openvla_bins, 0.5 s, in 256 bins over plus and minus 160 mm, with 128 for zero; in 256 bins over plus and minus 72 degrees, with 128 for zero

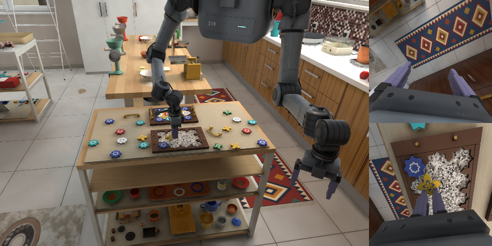R -50 62 1294, -1 86 52, -20 -51 84, 15. L 400 205 789, -2 86 51, 88 26 -40, 94. Base. Camera 785, 2 -86 -51

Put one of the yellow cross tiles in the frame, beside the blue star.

120 133 129 127 131 130 27 128 128 128 128 128 128 255 128 128 128
